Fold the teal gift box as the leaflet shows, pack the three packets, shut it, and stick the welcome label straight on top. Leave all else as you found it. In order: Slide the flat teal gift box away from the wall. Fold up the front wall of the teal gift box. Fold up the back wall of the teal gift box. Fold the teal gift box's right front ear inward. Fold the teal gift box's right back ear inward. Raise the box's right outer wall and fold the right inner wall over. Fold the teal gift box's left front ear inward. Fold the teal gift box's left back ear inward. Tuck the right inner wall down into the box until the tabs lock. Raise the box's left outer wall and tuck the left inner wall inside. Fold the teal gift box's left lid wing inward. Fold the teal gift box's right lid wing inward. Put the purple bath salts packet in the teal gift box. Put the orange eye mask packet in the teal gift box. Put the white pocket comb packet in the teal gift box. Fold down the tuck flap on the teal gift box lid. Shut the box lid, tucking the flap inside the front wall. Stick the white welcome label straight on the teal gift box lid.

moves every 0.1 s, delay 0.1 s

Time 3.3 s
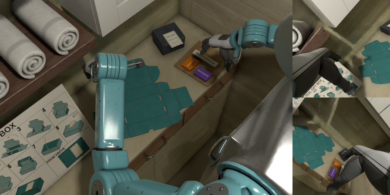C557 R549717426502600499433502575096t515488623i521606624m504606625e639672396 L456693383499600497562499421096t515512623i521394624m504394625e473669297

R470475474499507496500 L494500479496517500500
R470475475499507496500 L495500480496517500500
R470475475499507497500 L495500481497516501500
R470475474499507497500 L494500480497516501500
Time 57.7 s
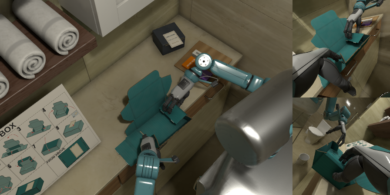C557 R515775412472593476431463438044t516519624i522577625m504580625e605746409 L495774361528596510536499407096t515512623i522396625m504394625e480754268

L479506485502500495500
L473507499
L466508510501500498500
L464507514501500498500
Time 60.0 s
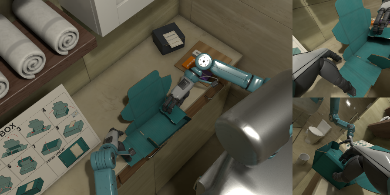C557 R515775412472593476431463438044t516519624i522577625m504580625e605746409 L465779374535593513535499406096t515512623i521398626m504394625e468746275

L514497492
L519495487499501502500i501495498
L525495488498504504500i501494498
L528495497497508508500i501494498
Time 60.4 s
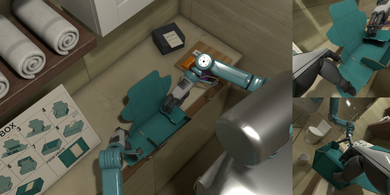C557 R515775412472593476431463438044t516519624i522577625m504580625e605746409 L472778372534593512535500406096t515512623i521398625m504394625e470748273

L528496506496510511500i501495498
L522497516497511512500
L514500523498511512500
L507502523498510510500
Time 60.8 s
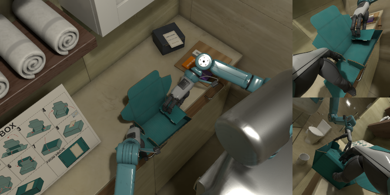C557 R515775412472593476431463438044t516519624i522577625m504580625e605746409 L483776373521598504523499403096t515512623i521394624m504394625e471749278

L502502518498508508500
L499502512499506506500
L499501507i500498499
L499501503500501501500i500499500m500498500
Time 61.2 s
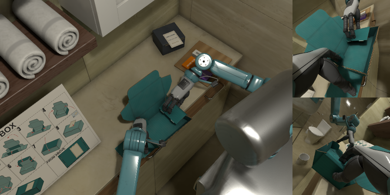C557 R515775412472593476431463438044t516519624i522577625m504580625e605746409 L484777381508600500511499401096t515512623i521395624m504395625e471747288

hold
Lm500497500
hold
hold
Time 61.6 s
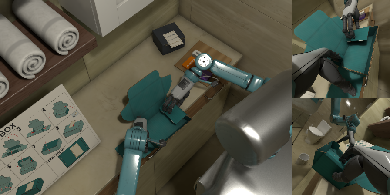C557 R515775412472593476431463438044t516519624i522577625m504580625e605746409 L484777381508600500511499401096t515512623i521394624m504395626e471747288

Lm500498499
L499501496500498497500t500506497i500494497m500491496
L499501487501495493500t500512494i500488493m500484490
L496501478501492490500t500516491i500485491m500480486
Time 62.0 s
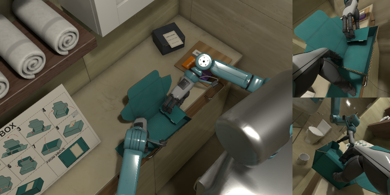C557 R515775412472593476431463438044t516519624i522577625m504580625e605746409 L485777380509600500511499401096t515513623i522393624m504392625e471748287

L491501473502489488500t498517488i499486489m500477479
L486504475502489488500t499513489i499488490
L482507482502490489500t500507493i500490491m500495495
L483508490503492488500t501504496m500502503
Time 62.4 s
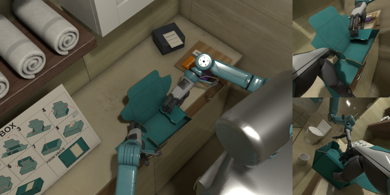C557 R515775412472593476431463438044t516519624i522577625m504580625e605746409 L482777370524597506525500403096t514532611i521376612m504367605e471749274

L489508496506494486500t501502498m500504505
L494508499507495485500
L495507500507495485500
L495507501508495485500
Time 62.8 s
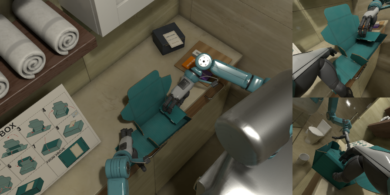C557 R515775412472593476431463438044t516519624i522577625m504580625e605746409 L479780367541590516534501406096t515536607i521370607m504369608e473749265

L496506502508495484500
L496505504508495484500
L496504507508495484500
L497504510508495484500
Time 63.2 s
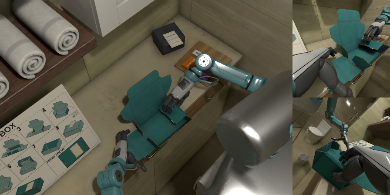C557 R515775412472593476431463438044t516519624i522577625m504580625e605746409 L478781368558575530542504409096t515536607i521370606m504369608e476750262

L501505511507495485500
L504504511507494485500
L506504511508494484500
L508504512508495485500
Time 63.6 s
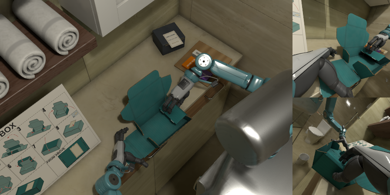C557 R515775412472593476431463438044t516519624i522577625m504580625e605746409 L479782373572554544551504414096t515536607i521370606m504369608e482754264

L510505514507496486500
L513505516506498489500
L516506516506500493500
L516504513504500497500
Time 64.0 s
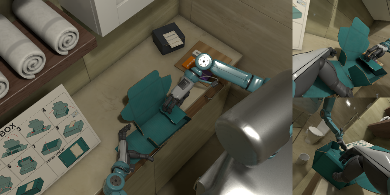C557 R515775412472593476431463438044t516519624i522577625m504580625e605746409 L484783379578535552555503416096t515536607i521370606m504369608e490758270

L512503508502499499500
L510502505500495500500
L512502505500490500500i500501501
L511501504500489500500i500502502
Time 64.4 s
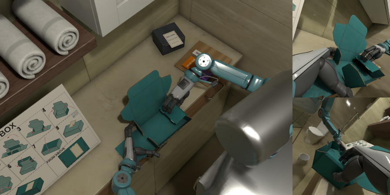C557 R515775412472593476431463438044t516519624i522577625m504580625e605746409 L489783383575533557559505420096t515536607i521368605m504369608e495760270

L507501502i501504503
Li501506505
Li502507505
Li502508506
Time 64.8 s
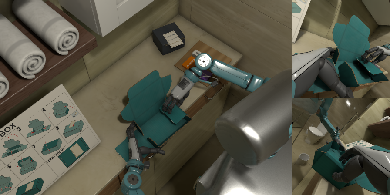C557 R515775412472593476431463438044t516519624i522577625m504580625e605746409 L491783384570532563566505425096t515536607i520366604m504369608e498761269

R500513500501501497500m500495500 Lt500497503i501506505m500503503
R501510501497501502500t500505499i499495500 L499498501498501499500t500492507i501504503m500509507
R503507502492501508500t499500500i499498500m500497500 L495496502496502497500t500488509m500512510
R503503503489501512500t499497500i500499500m500497500 L494496502t500491507m500512509
R503500503488501513500i500499500 L494497502t501496503i500505504m500501499
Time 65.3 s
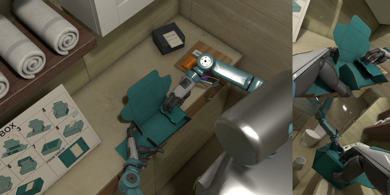C557 R515776412464588469434453441045t515518624i521578625m504579625e606747408 L490783384572532561565501424096t514530612i521369606m504378616e496760269

R503498503489501512500t500498500 L495499501499500500500t501500499i500505503
R503498502491500510500 L495499501t501498501i500507505m500499498
R502499501495500506500 L495499500t500497502i500505504m500501501
Rt500502500 L496499500t500495502i500502502
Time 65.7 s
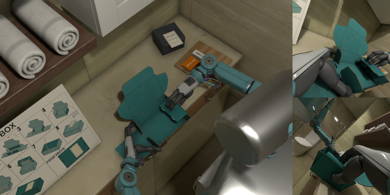C557 R516774413451576457443435450049t515514624i521577625m504578625e605750404 L487782384572533561565500424096t515528613i521374610m504379615e493760269

R500501500t501507500i500497500m500498500 L496500501t500496502
Rt501508500i500496500 Lt500496502m500501501
L498502500t500498501
Rt500507499i500496499m500497499 L500503499
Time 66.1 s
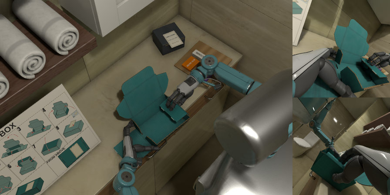C557 R516774413451576457443435450045t515517624i521576625m504577625e605750404 L486782385572533561565500424096t514526614i521374610m504380616e493760270

Rt500507499 L501503499t501499501
Rt500505499i500497500m500497500 L501503500
Rt500503500i500499501m500499501 Lt501498502
Rt500502500 Li501501501
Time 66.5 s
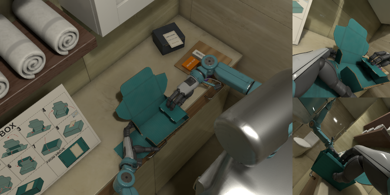C557 R516774413451576457443435450041t515519624i521574625m504575625e605750404 L486783384572533561565500424096t514526615i521374610m504380616e493760270

Rt500501500i499500500 L501500500t499496502i501502502m500501501
Rt500501500 Lt499495502i501503502m500502501
Ri500501500 Lt499494503
Rt500501500 Lt500493503i501505503m500503501
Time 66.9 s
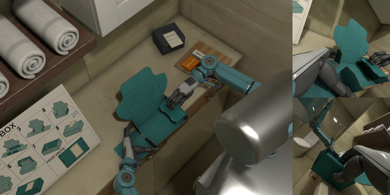C557 R516774413451576457443435450041t515518624i521574625m504575626e605750404 L486783384572533561565500424096t514525615i521374610m504382617e493760270

Rt500501500m500501500 Lt500493503
Rt501500500 Lt500492504i500505504m500502501
Lt500492504i500506504m500502501
Lt500491504i500507504m500503501
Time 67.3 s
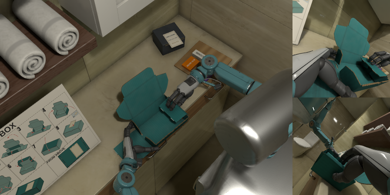C557 R516774413451576457443435450043t515518624i521575626m504576626e605750404 L486783384572533561565500424096t514522617i521375611m504384618e493760270

Rt500501500m500499500 Lt500490504i500507504m500504502
Lt499490504i500507504m500505502
Lt499489504m500505502
Rt500501500m500500499 Lt499488504i500507504m500506502
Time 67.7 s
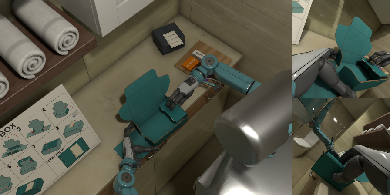C557 R516774413451576457443435450043t515517624i521575626m504575626e605750404 L486783384572533561565500424096t514519618i521378614m504386619e493760270

Lt499488504m500507502
Lt499488504i500507504m500508503
Lt499487504i500507504m500509503
Lt499485504i500507504m500510503
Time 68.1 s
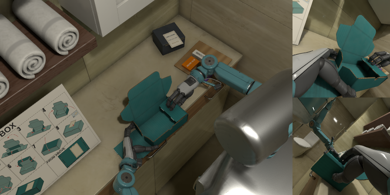C557 R516774413451576457443435450043t515517624i521575626m504576625e605750404 L486783384572533561565500424096t514515620i521382616m504387620e493760270

Rm500500501 Lt499483504i500508504m500511503
Lt499482504m500512503
Lt499481504i500507503m500513503
Lt499479503i500508503m500515503
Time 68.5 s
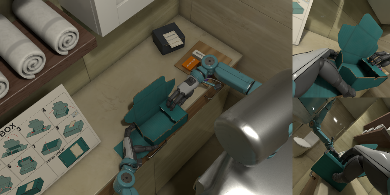C557 R516774413451576457443435450044t515517624i521575626m504576625e605750404 L486782384572533561565500424096t514513621i521385618m504388621e493760270

Lt499478503i500508503m500516503
Lt499476503i500508503m500517503
Rt500503500 Lt499475504i500508503m500518504
R498503498504501495500t500508499i500496499m500498499 Lt500474504m500519504
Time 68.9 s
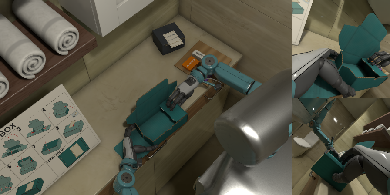C557 R516774413451576457443435450044t515517624i521575626m504576626e605750404 L486782384572533561565500424096t514512621i521387619m504388622e493760270

R497505496509501489500m500497499 Lt500472503i500508503m500520503
R497507496512501486500 Lt500473504m500520503
R497508496513500485500 Lt500475504i499507503m500519503
R497508497512500484500t501505500 Lt499478503m500519503
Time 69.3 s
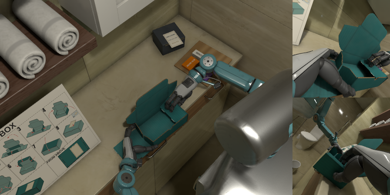C557 R516776412463587469434451443037t514521624i521573625m504573625e607749406 L486782384572533562565500424096t514513621i522388619m505388623e493760269

R497508497512500484500i500498500 Lt499480503i499506502m500517503
R498507498513500484500 Lt499484503i500505502m500514503
R499507499513500485500t501505499i500497500m500498500 Lt499487502i500504501m500512502
R499506500511500486500i500496500m500497500 Lt499490502i500503502m499512502
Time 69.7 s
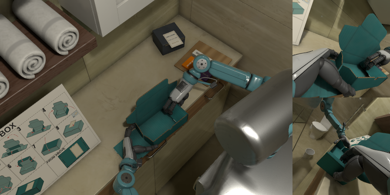C557 R516779412484598487426479436035t515522624i521572625m504573625e605745410 L486782384572533561565500424096t514512622i522387619m505387623e493760269

R500504500509500489500t501505499i500496500 Lt499492501m499511502
R501502501505500493500t501506500i500495500m500498500 Lt499493501i499503501m499510502
R503501502502500497500t501507499m500498500 Lt499495501i499503501m500509502
R503501502501500499500t501508499i500494499m500497500 Lm500510502
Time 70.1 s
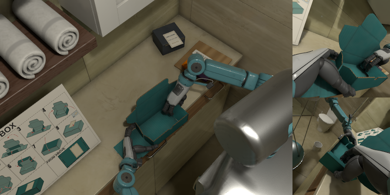C557 R516780413497600497424496435028t515526624i521569625m504570625e601743413 L486782384572533561565500424096t514513621i521386619m505387623e493760270

Rt501508498i500493498m500496499 Lt499493502m500512502
Rt500508498i499492498m500496499 Lt500489502i500503501m499512502
Rt500509498i499492498m500496499 Lt500487503i500505502m499513503
R499502500t500510498
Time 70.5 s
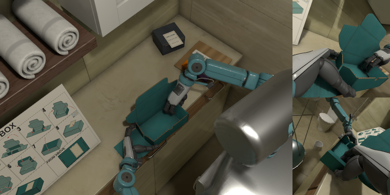C557 R517781413498600498424497435020t516530623i521564624m504566624e602743413 L486783384572533561565500424096t514514621i521386619m505388623e493760270

R499504500t501511497i500494499m500497500 Lt499485503m499514502
R499504499t500512497i500494499m500497500 Lm499514502
R499503499t500513496i500494499m500497500 Lt499486503
Rt500515496i500495499m500497500
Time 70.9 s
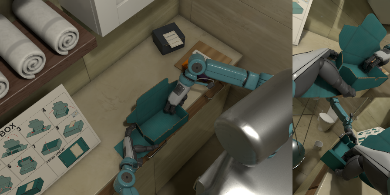C557 R517781413498600498424497435012t515533623i521559623m504562624e602743413 L486782384572533561565500424096t514513621i522387619m504388623e493760270

Rt501516495i500494498m500497499
Rt501516495i500494498m500497499 Lt500487503i499504502
Rt501517494i500493498m500496499 Lm500513503
Rt501518494 Lt500488503
